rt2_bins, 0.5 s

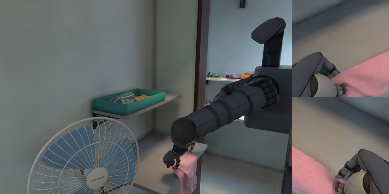R 445 -91 807, -17 31 -93, 98 9 -15, 0, tips 15 39 123, 17 52 125, 7 44 67, -10 41 59, -22 41 54. L 440 134 809, -15 -31 -94, -99 5 15, 0, tips 15 -40 123, 17 -52 124, 7 -45 63, -10 -43 56, -22 -42 51. Base. Camera 24 1109 1419, 51 -83 -21, -85 -52 0

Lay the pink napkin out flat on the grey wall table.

0 166 127 123 123 131 126 255 128 128 128 128 128 128 128 128 128 128 128 128 128 128 128 165 127 122 129 130 128 255 128 128 128 128 128 128 128 128 128 128 128 128 128 128 128 128 128 128
